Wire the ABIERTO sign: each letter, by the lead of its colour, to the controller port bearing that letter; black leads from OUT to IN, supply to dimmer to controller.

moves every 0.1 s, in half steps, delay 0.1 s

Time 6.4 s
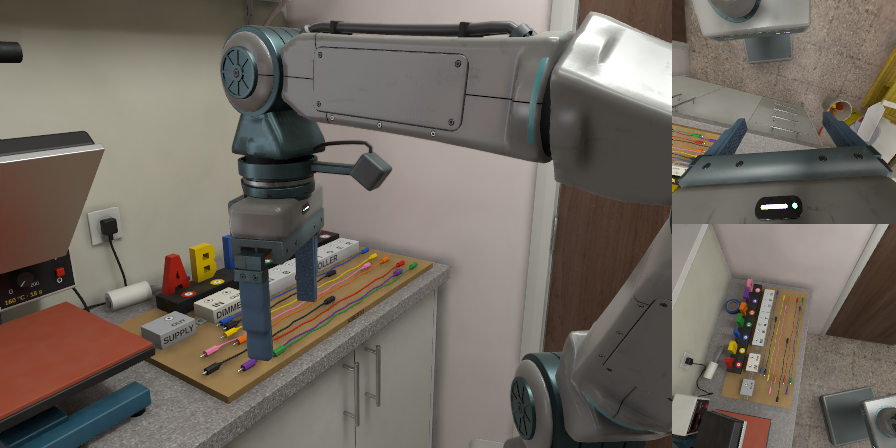C517 R487562363500600499472499404110e558517312

hold
B500500499
B500500495
B500500489
B500500482
B500500476
B500500471
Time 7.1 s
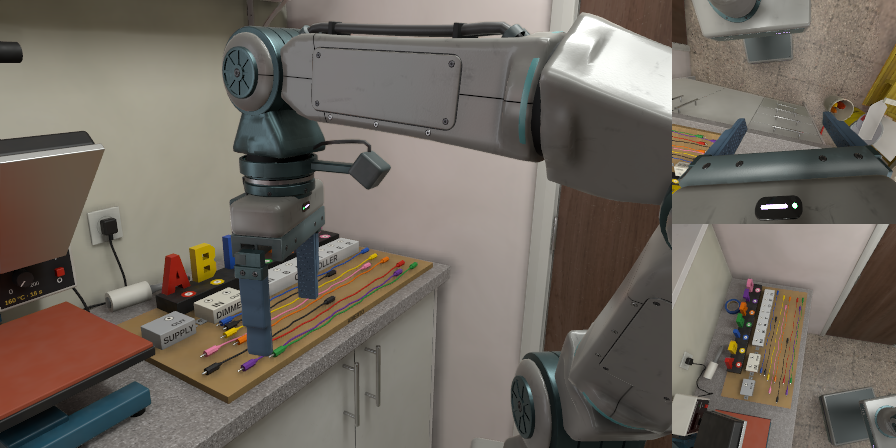C517 R487562364500600499470499405110e557517313

R501500502 B500500467
B500500462
B500500457
B500500452
B500500448
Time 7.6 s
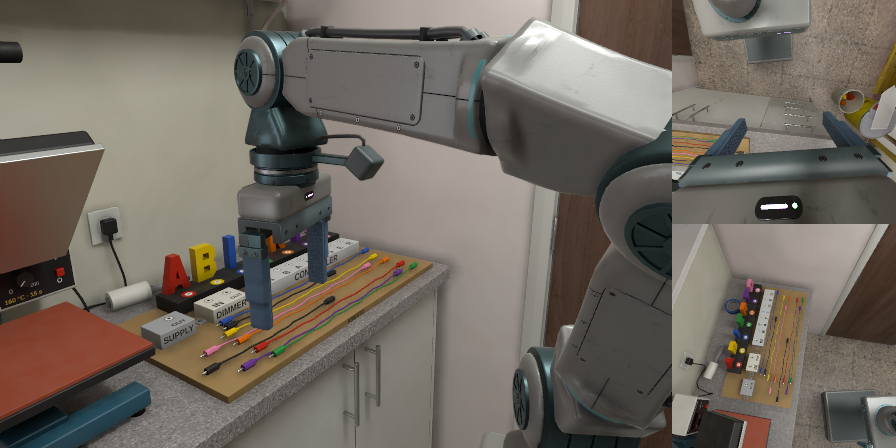C517 R488562376500600499458499409110e550517316

B500500444
B500500440
B500500436
R499500503 B500500432
B500500428
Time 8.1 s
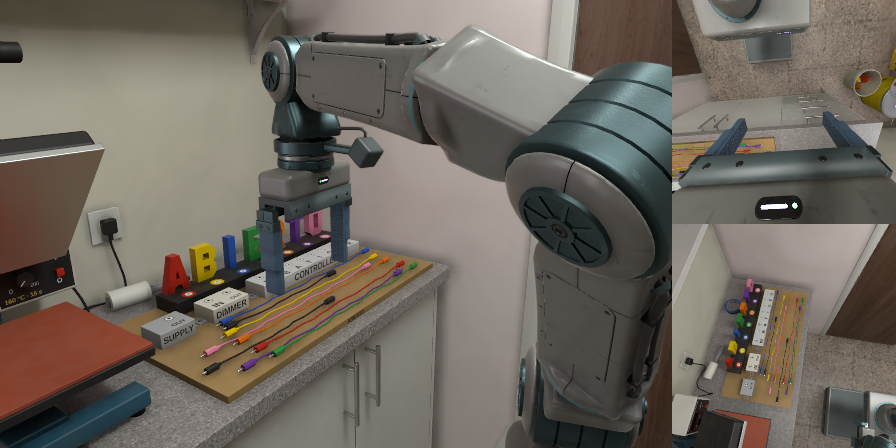C517 R492562396500600499439499421110e540517324

B500500425
B500500422
B500500420
B500500418
B500500416
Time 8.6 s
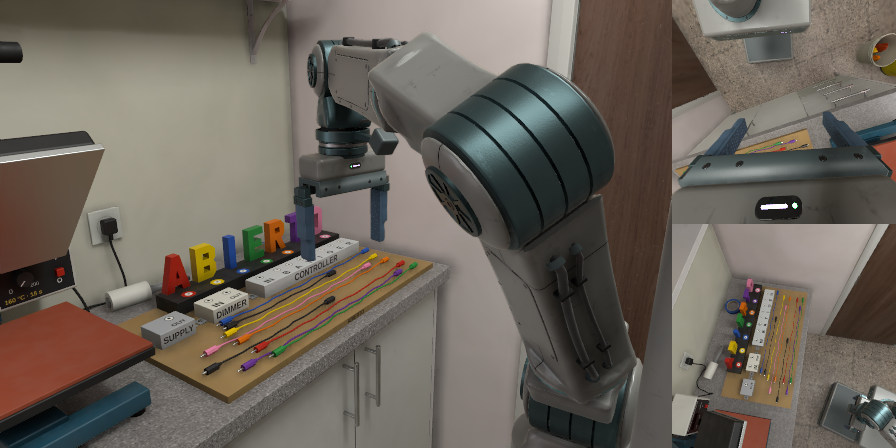C517 R504562420499600499419499441110e529517337

B500500415
B500500413
B500500413
B500500412
B500500412
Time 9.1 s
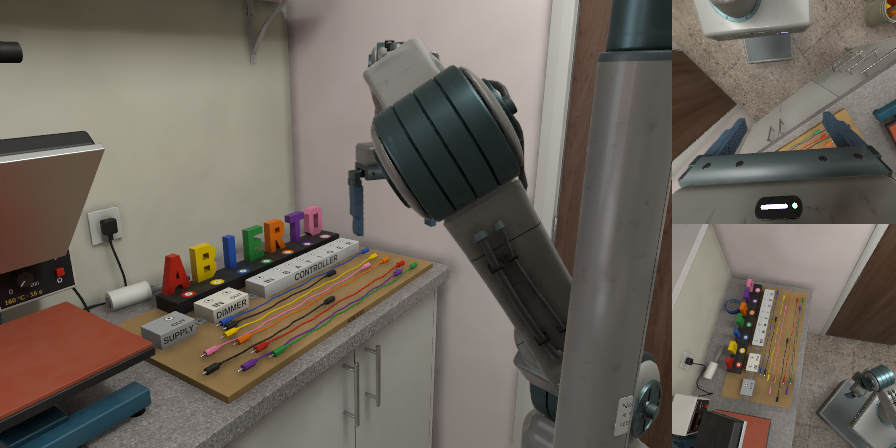C517 R524562441499600500405499470110e522517354

B500500412
B500500413
B500500415
B500500416
B500500418
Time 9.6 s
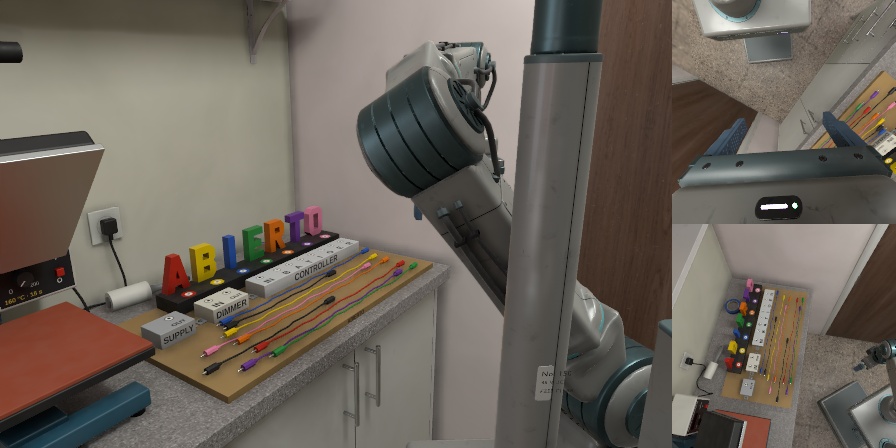C517 R551562455499600500400499502110e521517373

B500500420
B500500422
B500500425
B500500428
B500500432
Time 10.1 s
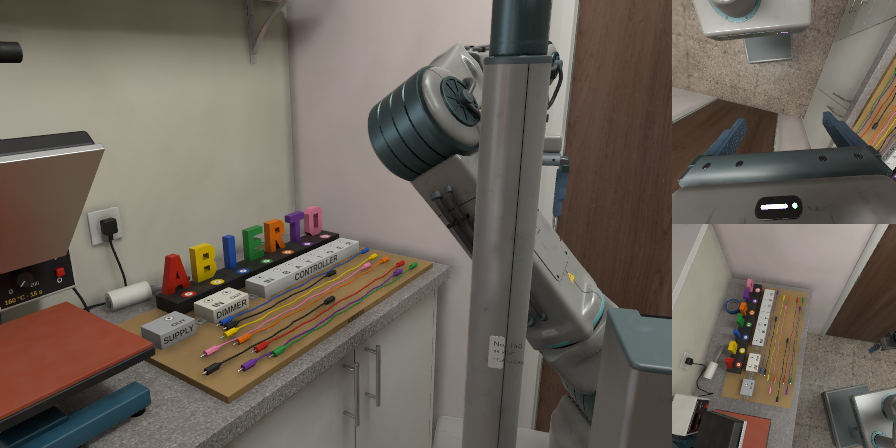C517 R578562459499600500405499531110e525517390

B500500435
B500500440
B500500444
B500500448
B500500453
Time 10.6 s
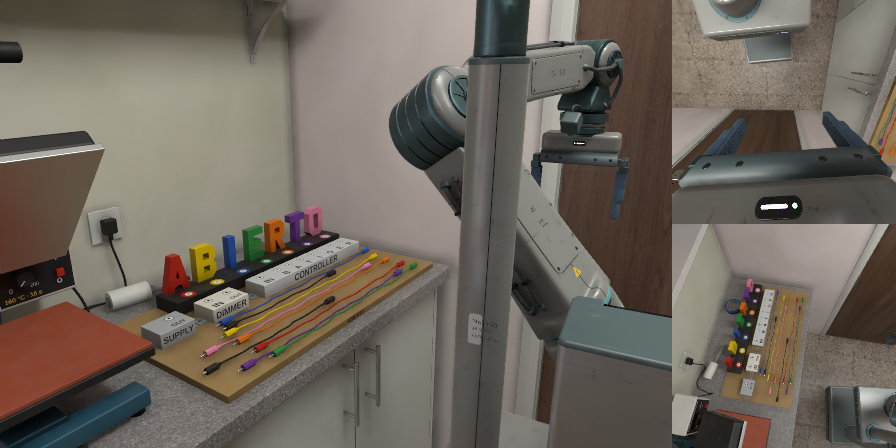C517 R599562457499600500415499553110e532517402

B500500458
B500500463
R497500499 B500500467
B500500473
B500500478
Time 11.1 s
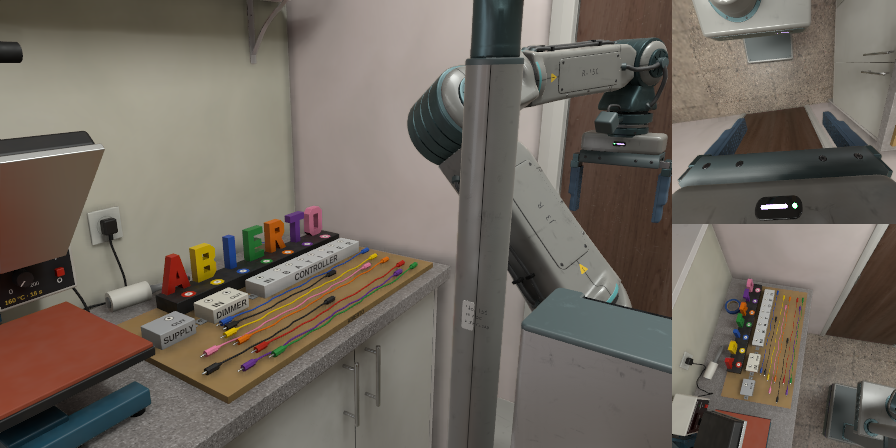C517 R613562453499600500424499565110e538517409

B500500484
B500500489
B500500495
B502500501
B506500509
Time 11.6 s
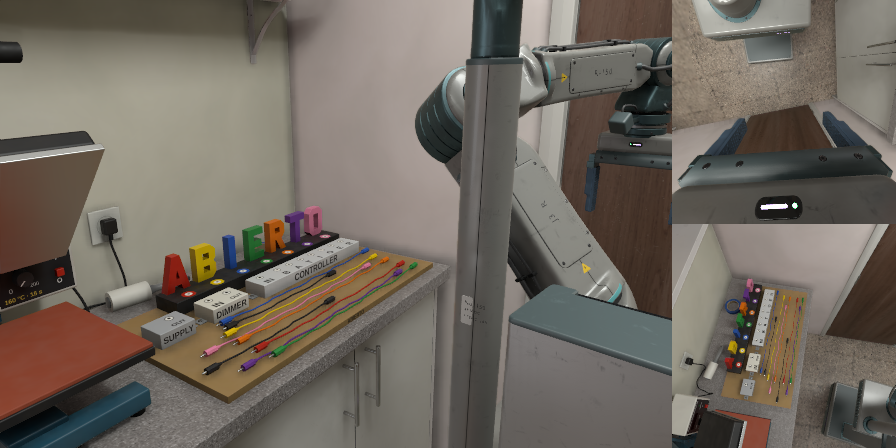C517 R617562451499600500428499569110e540517411

B511500518
R501500502 B517500528
B522501537
B527501545
R498500501 B532502551
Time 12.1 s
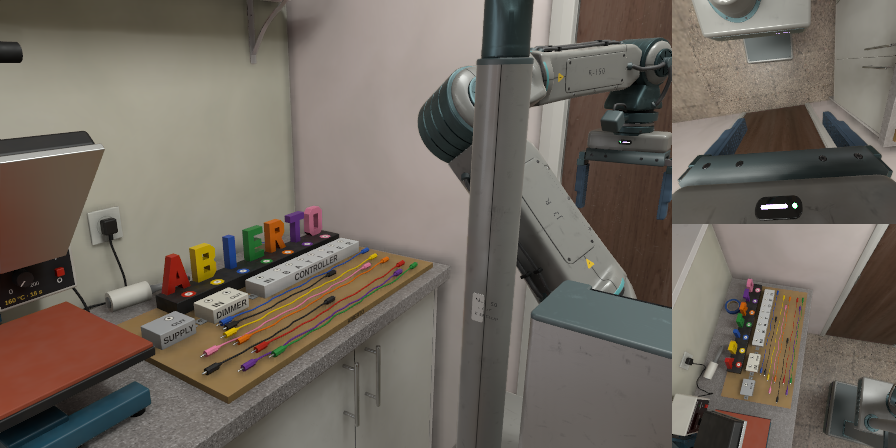C517 R616562458499600501423499564110e541517413

B537502557
B541502563
B544503567
B547503573
B549504577
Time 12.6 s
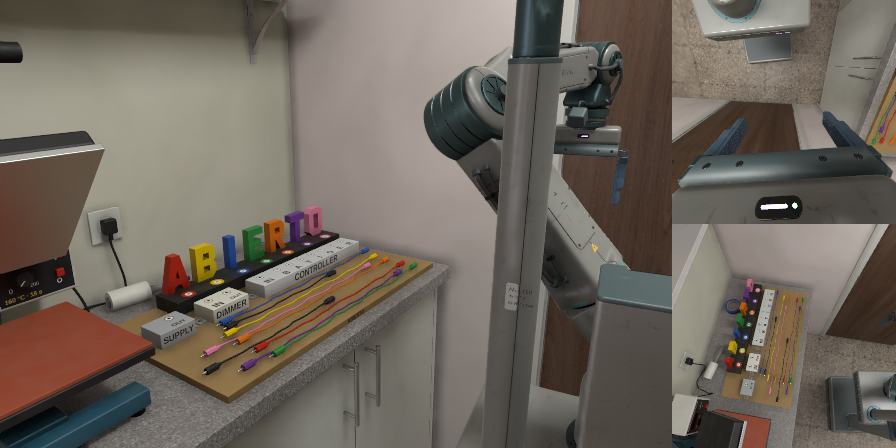C517 R607562480499600500411499545110e544517420

B551504579
B552504581
B553504581
B552504582
R498500501 B552504581
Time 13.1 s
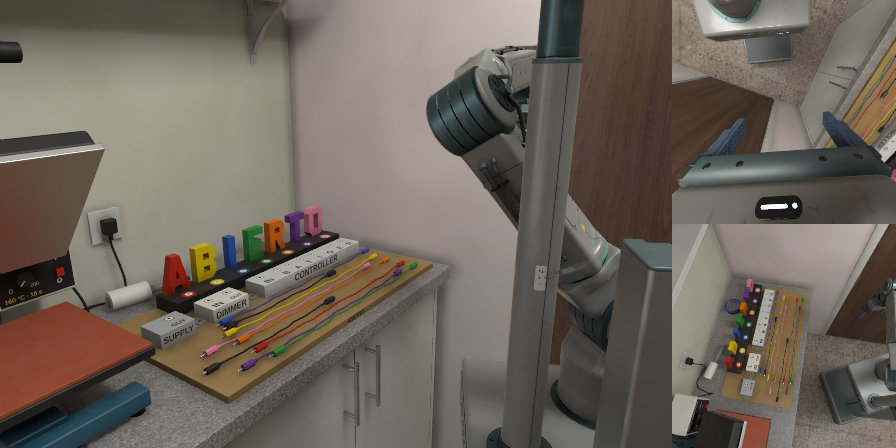C517 R590562504499600500402499520110e546517430

B551504578
B549504575
B546504572
B543504567
B540503560
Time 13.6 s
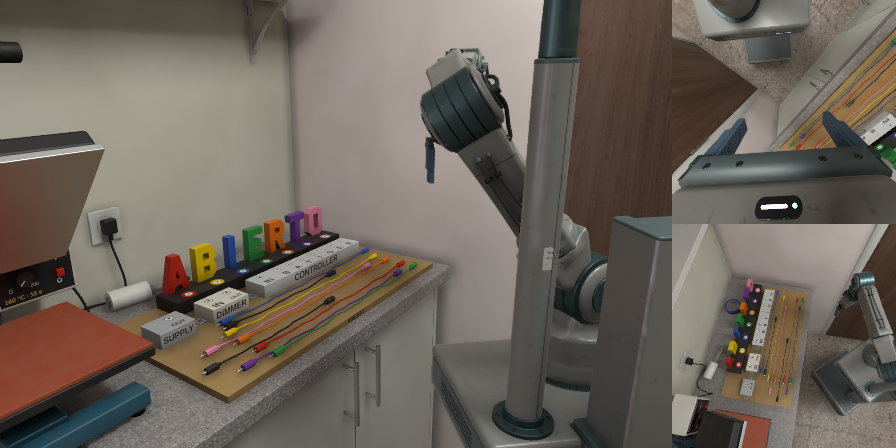C517 R562562525499600500401499487110e545517439

B536503552
B531502546
R502500499 B526502540
B522502532
B517502525
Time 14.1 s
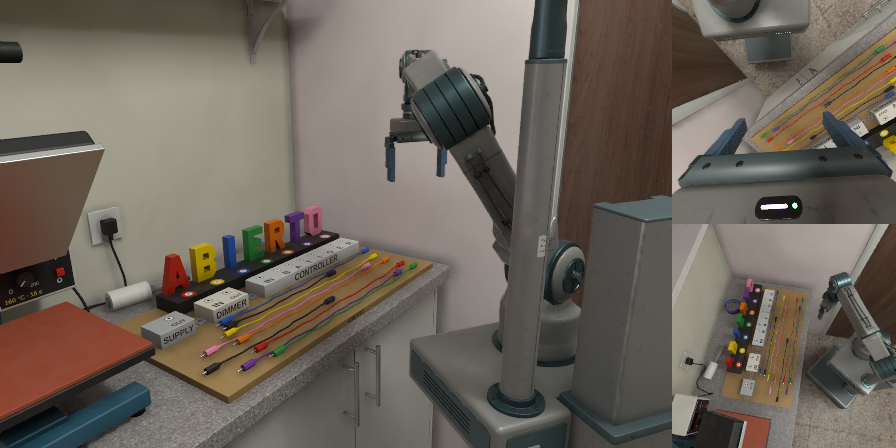C517 R542562533499600500406499467110e543517446

B511501515
R502498499 B504501507
hold
hold
hold
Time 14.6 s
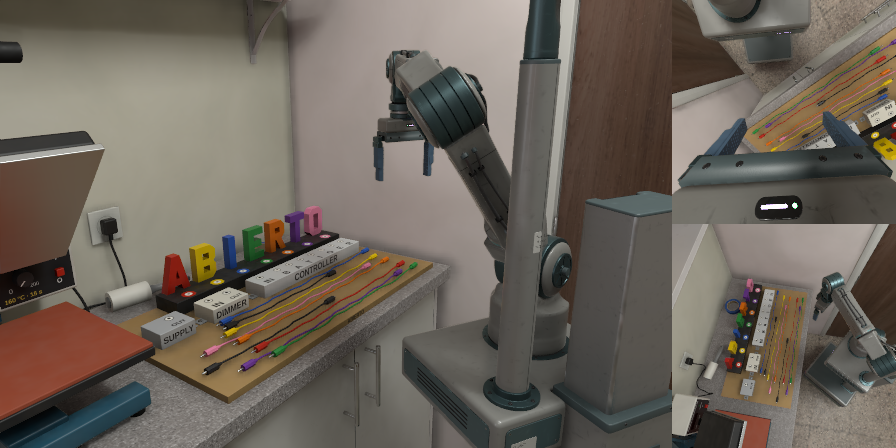C517 R537562535499600500407499463110e542517448

hold
hold
hold
hold
hold
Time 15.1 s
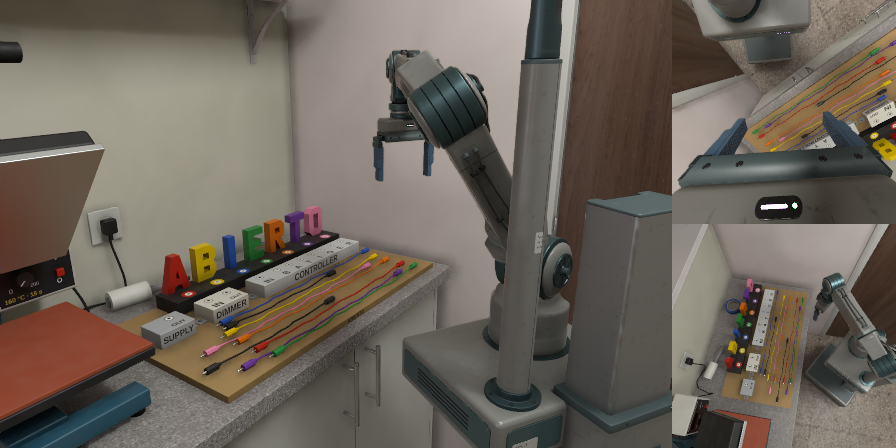C517 R537562535499600500407499462110e542517448

R500502500 B500500500
R500512500e500512500
R500528500e500528500
R500542500e500540500
R500550500e499544498
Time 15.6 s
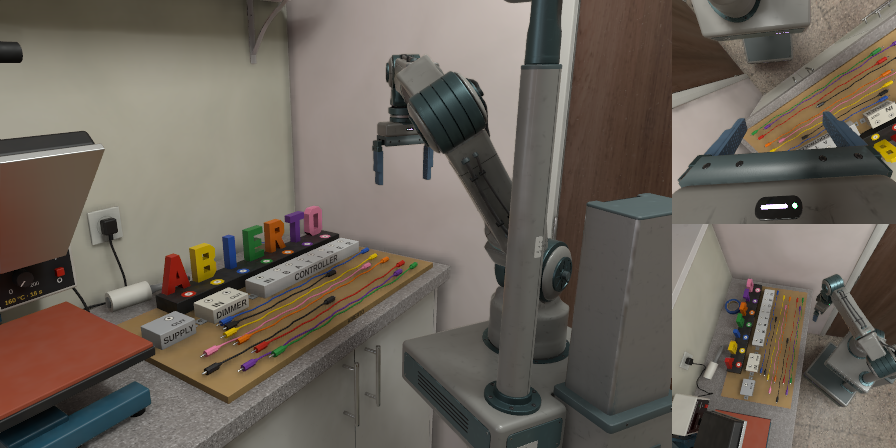C517 R537565534499600500407499462110e542520448

R500550500e499544498
R500544500e500542500
R500538500e501540502
R503536501e501540502
R503528501e501540502
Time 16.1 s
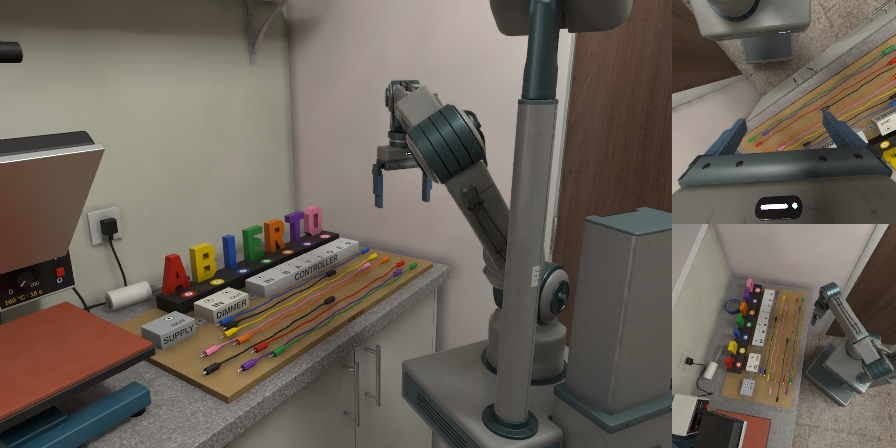C517 R537577534499600500407499462110e542532447

R500514500e501524502
hold
hold
hold
hold
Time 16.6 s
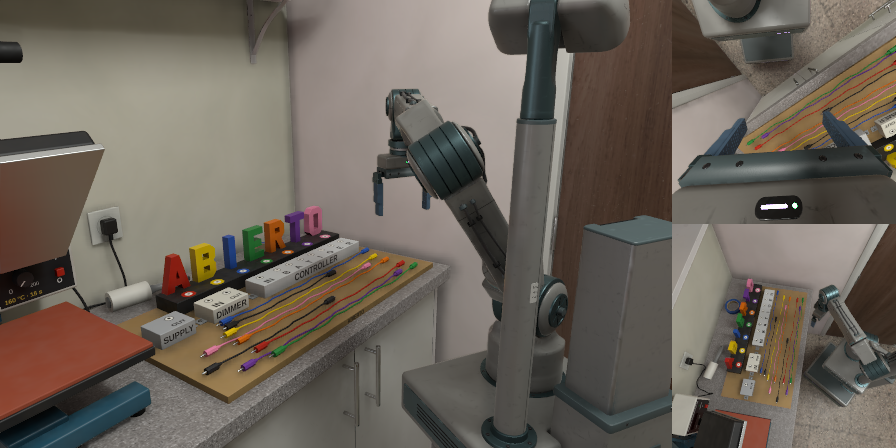C517 R537581535499600500407499462110e542537448

R498506514497490499487
R495512534494478496469
R492516556492466493500e516468566
R491520565490456489485e513470583
R489524571489452488500e508476590
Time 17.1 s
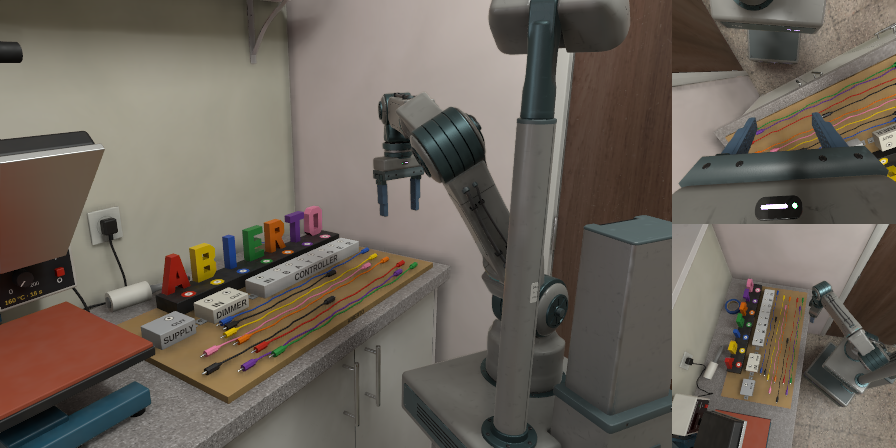C517 R535584543504600495417500445066e544532456

R489524575490450485490e496488589
R490524577494450483500e481502582
R487526576496450484492e469514572
R487526576498450483500
R489526575500450482494
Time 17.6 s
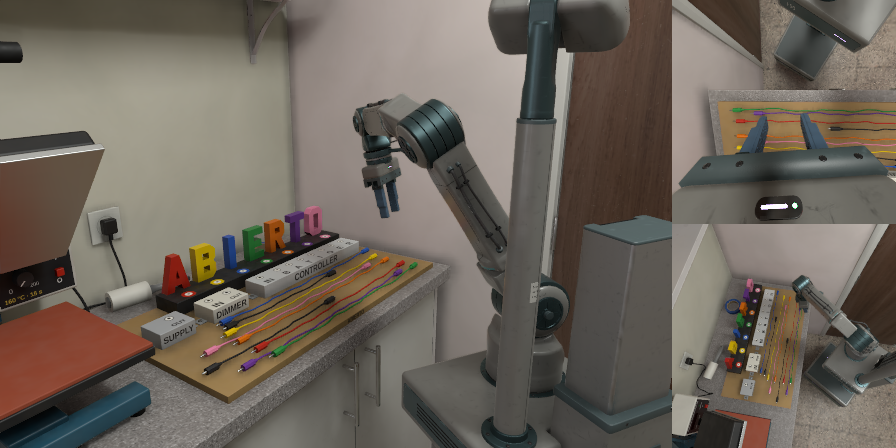C517 R533590561519598493447504415046e541530479

R487528576503452483500
R487528576503452483495
R487530576504450482500
R486532574507450483496
R486532574510452484500
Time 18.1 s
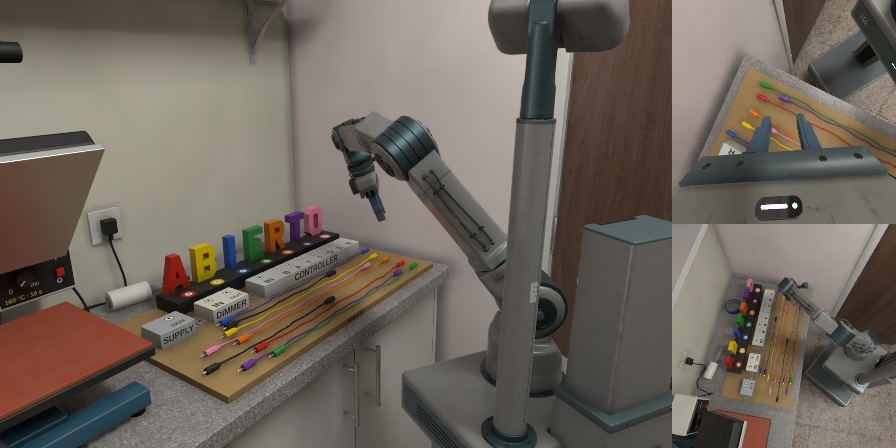C517 R529598584537593509497511401031e532538493

R487532576511452486497
R487536576512452487500
R486538574512452487500
R484540573514454488500
R485544575515454490500
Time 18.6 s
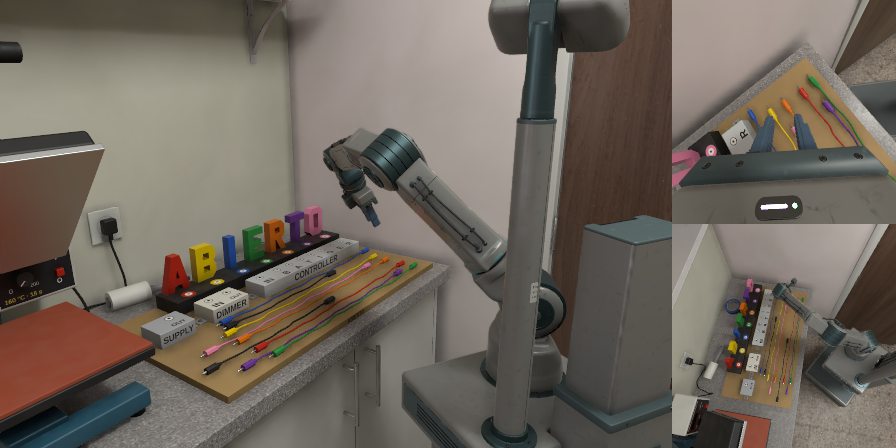C517 R525608604539585535542518411028e526545499

R484550573516454492500
R482554570514458493497
R483556560513464495500
R486552548510472497500
R490542532506482499500
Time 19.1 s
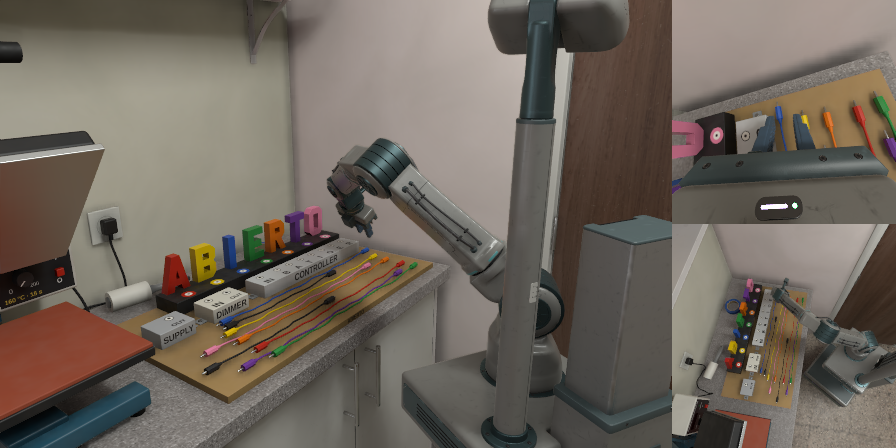C517 R520622622527577558573523435025e524550506

R492530520504488500500
R496516509
R501504502502498499500
hold
hold
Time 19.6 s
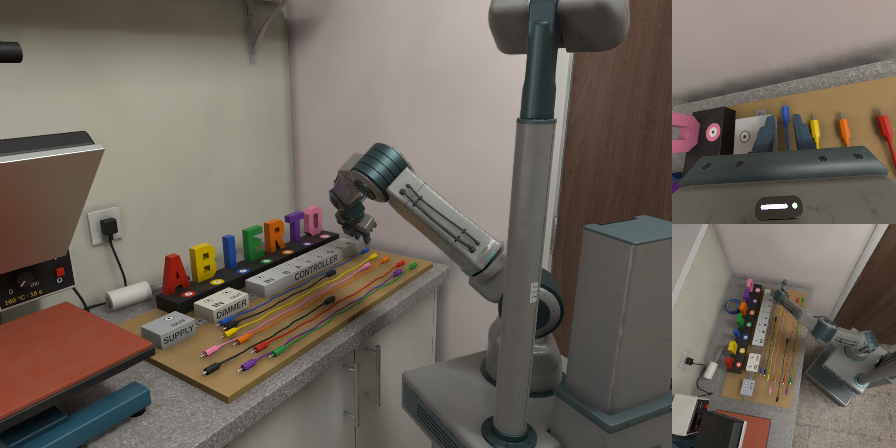C517 R519628626523575562578524442025e522553509

hold
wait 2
R511512512499502503494
R518524522
R515536524499502503500
R503540519499500503500
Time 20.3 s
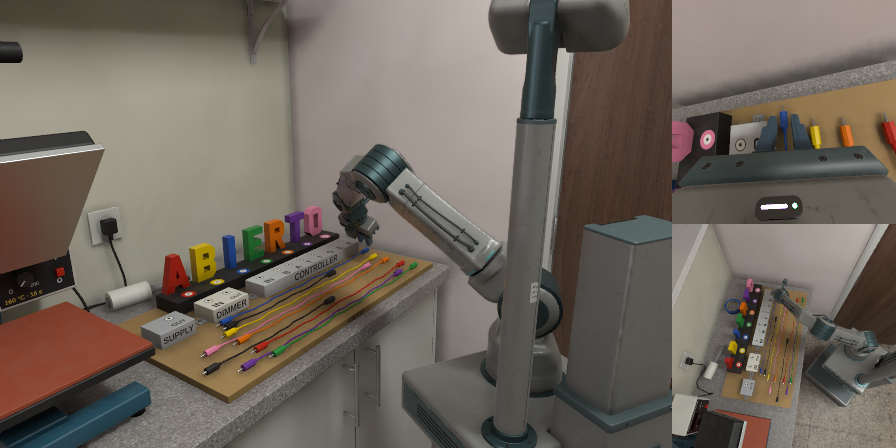C517 R522631629523576561577525441019e523554512

R499536512
R499526507
R497514504
R498506501
hold
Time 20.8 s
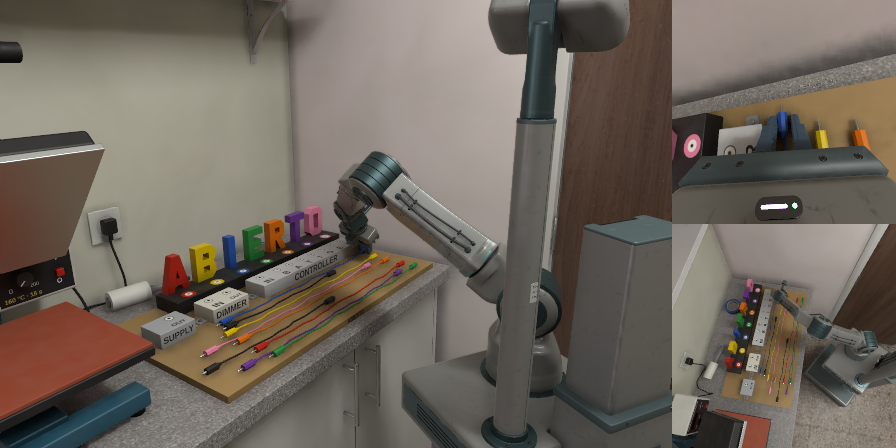C517 R521638632522576561576525441019e522558516

R500504500500500500480
hold
hold
hold
hold
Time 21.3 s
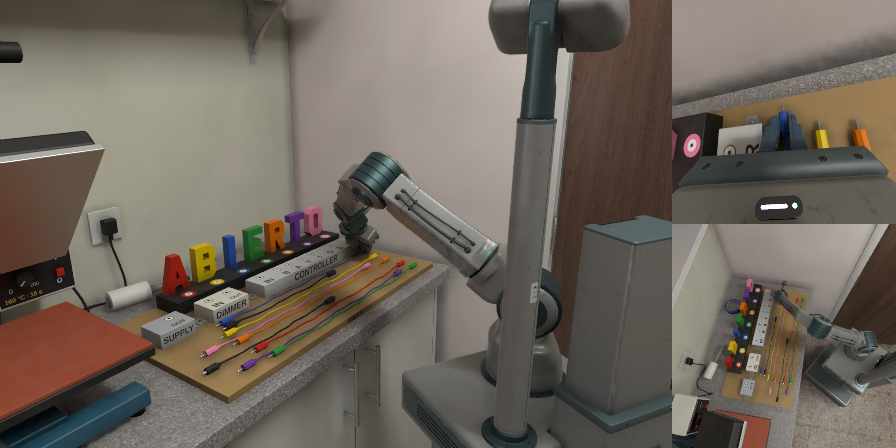C517 R521638631522576561576525441012e521558516

hold
R506478495496504500500
R509454487494512501500
R509438478487524502500
R502438470479534504500
R494446467475542508500
